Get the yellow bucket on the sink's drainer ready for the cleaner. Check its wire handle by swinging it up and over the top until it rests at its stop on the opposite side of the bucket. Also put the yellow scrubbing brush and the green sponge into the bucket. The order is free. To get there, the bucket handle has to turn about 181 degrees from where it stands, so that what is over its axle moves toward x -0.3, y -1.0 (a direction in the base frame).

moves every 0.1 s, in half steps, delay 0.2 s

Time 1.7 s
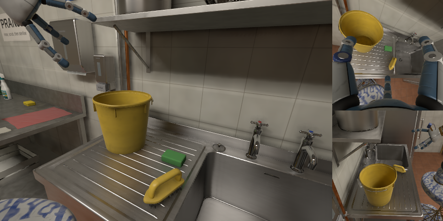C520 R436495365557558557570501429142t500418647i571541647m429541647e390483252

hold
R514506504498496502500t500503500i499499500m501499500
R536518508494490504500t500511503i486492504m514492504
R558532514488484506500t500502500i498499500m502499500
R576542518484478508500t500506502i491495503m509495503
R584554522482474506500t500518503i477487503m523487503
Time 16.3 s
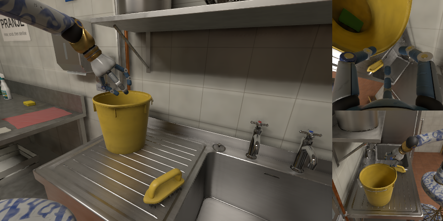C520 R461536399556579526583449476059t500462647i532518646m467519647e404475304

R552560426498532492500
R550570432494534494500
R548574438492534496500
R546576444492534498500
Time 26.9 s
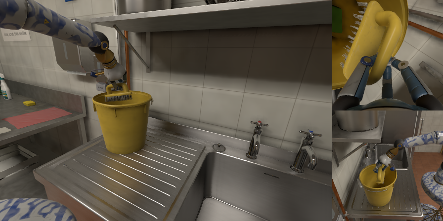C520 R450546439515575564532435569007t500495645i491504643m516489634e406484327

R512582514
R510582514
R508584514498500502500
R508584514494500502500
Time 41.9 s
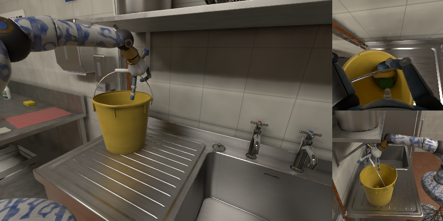C520 R476535445524572565554546429142t500388626i488493623m400558624e408496344

Ri499499498
Rm501500500
Ri501499501m508496508
Ri499499498m508496509
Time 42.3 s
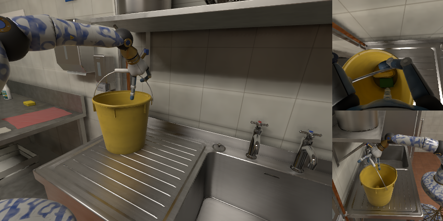C520 R476535445524572565553546429142t500388626i488494623m400557625e408496344

Rm508495508
Rm507495507
Rm509495507
Ri498499498m508495506
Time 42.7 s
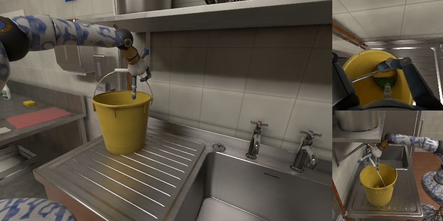C520 R477536445524572564553546429137t500388626i488493622m411551636e408496344

Rm506497504
Rm505497503
Rm505497503
Ri499501499m505497503
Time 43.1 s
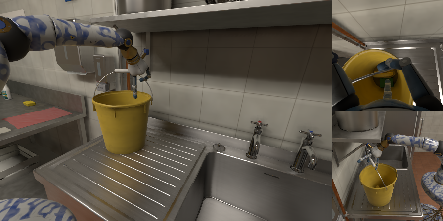C520 R477536445524573564553546429131t500388626i487492621m419547642e408496344

Ri500501500m505497502
Ri501502501
Ri502502502m503498501
R502500498i502501502m504498501e516484486
Ri501500501m505497502e532472474
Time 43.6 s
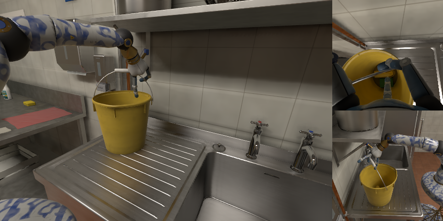C520 R476536445524573564553546429125t500388626i487493621m426543645e408496344

Ri500499500e538470470
Ri499499499m504497501e538474472
R500498500m504498501e538478474
R502498498e538482476
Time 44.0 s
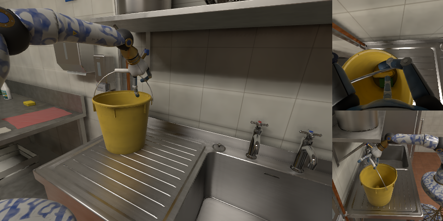C520 R477536445524573564553546429121t500388626i488493622m431540647e415491338

R502498498m504498501e538486476
Re538490478
R502498498500502500500m503498500e538492480
Rm502499500e536492482
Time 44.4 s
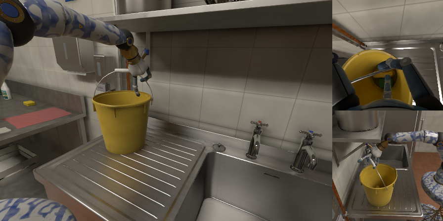C520 R477536445524573564554545429119t500388626i487493622m434538648e421488334

Rm502499500e536494484
R500498498m503498500e534496484
R498494488500500502500e520492480
R492488476500502502500m503498500
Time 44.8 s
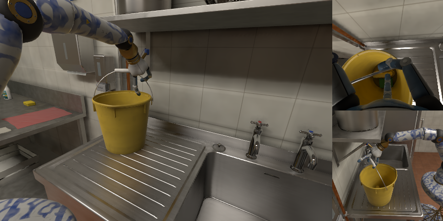C520 R476536445525572564553545429116t500388626i487493622m438536648e429487330

R486484464502504504500m503498500
R484486454502504504500m503498500
R484488448502506506500m503498500
R482492444502508506500m503498500
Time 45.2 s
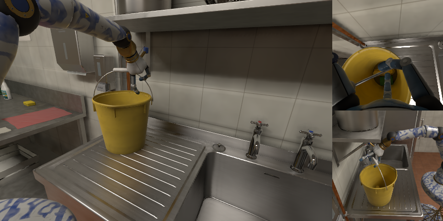C520 R475534441525572565552547428113t500388626i487493622m441534648e430483325

R482490444502510506500m503499500
R480486446502510506500m503499499
R480482450502508508500m503499499
R478478452502508508500m502498499
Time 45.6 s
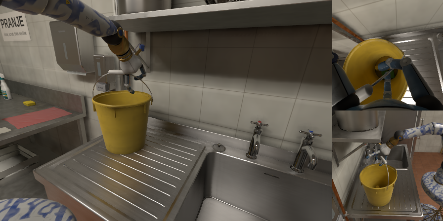C520 R471531428526571565545551426111t500388626i487493622m445532648e424476310

R480480452502510508500m503498499
R482488450502510508500m503498499
R492506450504514510500
R502526452504516512500m501499500
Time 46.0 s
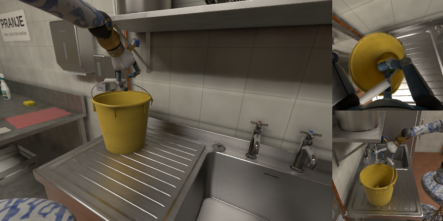C520 R466527418526571565538555425108t500388626i487493622m448530647e421474302

R506540458504516512500
R506544462504514510500m499500501
R504542464504512508500
R502540464504510508500
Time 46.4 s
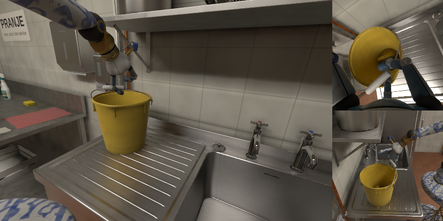C520 R466533407528571565524561424107t500388626i487493622m450529646e418472292

R502538466502508506500
R502538472502506504500m501499500
R502538482m502499499
R502542494m500502499
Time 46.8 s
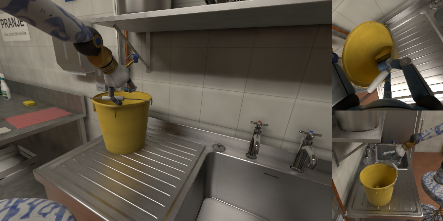C520 R466541400529570565516564425107t500388626i487493622m449529647e417472289

R502538498498500502500
R500536498m499502499
R500532498500500500500m499501500
R500528494m499499500
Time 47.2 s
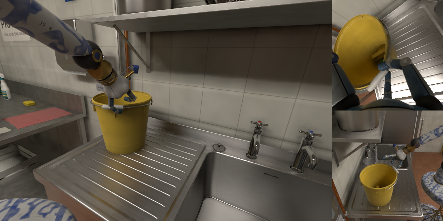C520 R467550398528570565514564425107t500388626i487493622m450530646e418472290

R500520488m499498501
R500514480m500498501
R500506476
R500502476m501500500
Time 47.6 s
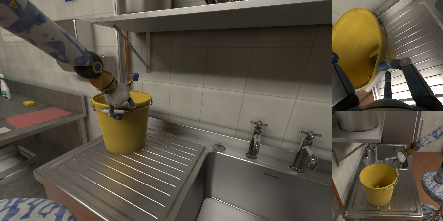C520 R467556396529570565514564425108t500388626i487493622m449529646e418472290

R500500484
hold
hold
R502478498t500506506i509505509m497502500
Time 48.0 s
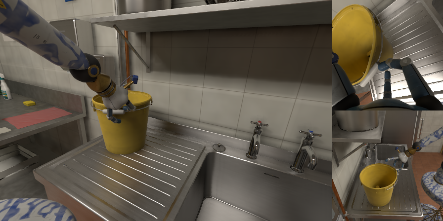C520 R467556392529570565514564425107t500388626i487493622m450529647e418472288

R506458490t500533518i551529526m492505500
R514444472t500536519i573542524m488507500
R524438456498498500500t500525512i566538515m485509500
R536442440t500503504i547527500m486508500
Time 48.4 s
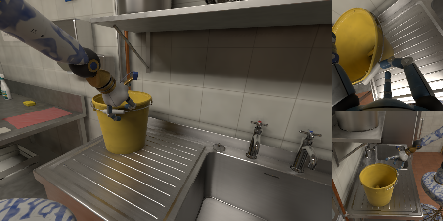C520 R467551391529570565514564425097t500406639i510506641m445532647e416472283

R544448436496498500500t500498502
R546444460t500497501
R540436492500500500500
R530442518500502500500
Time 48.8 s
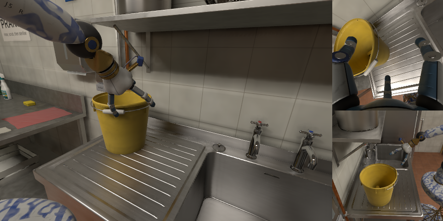C520 R475538379528571565515563424142t500419647i569540647m429541647e414473273

R522450528502504500500
R516460528
R510468522
R506482512
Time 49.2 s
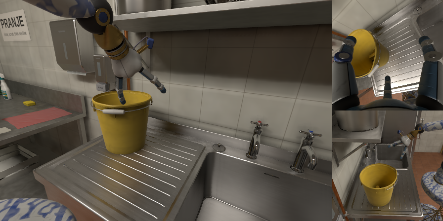C520 R481527381528571564514563424142t500418647i571541647m429541647e415472277

R502494504
hold
hold
hold
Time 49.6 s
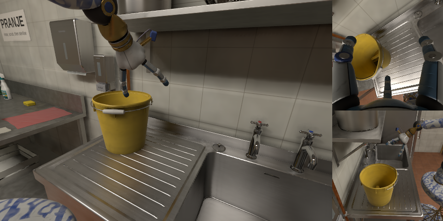C520 R483523385529571565514564424142t500418647i571541647m429541647e416472279

hold
hold
hold
hold
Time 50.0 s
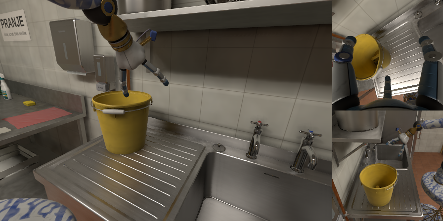C520 R483523385529570565514564424142t500418647i571541647m429541647e416472279

hold
hold
hold
hold
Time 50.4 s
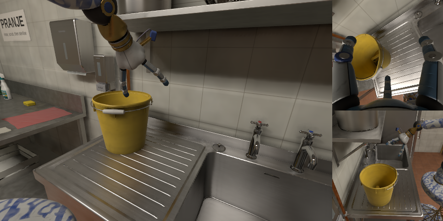C520 R483523385529570565514564424142t500418647i571541647m429541647e416472279

done
